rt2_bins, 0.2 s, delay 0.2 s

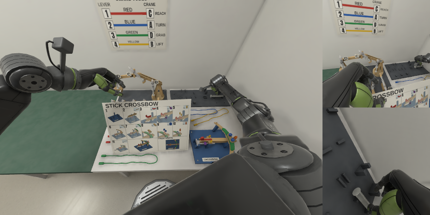R 514 -688 74, -20 -50 -84, 92 -38 1, 18, tips 15 24 124, 15 70 125, 7 44 74, -10 40 66, -21 40 60. L 451 -26 364, -23 -62 -75, -94 34 1, 19, tips 15 -23 124, 15 -71 126, 6 -43 74, -10 -40 66, -21 -39 60. Base. Head -24 49. Camera 95 -34 627, 60 -27 -75, -41 -91 0

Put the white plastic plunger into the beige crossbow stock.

0 127 126 120 128 127 128 209 128 128 128 128 128 128 128 128 128 128 128 128 128 128 128 128 128 128 128 128 128 204 128 128 128 128 128 128 128 128 128 128 128 128 128 128 128 128 128 128 128 128
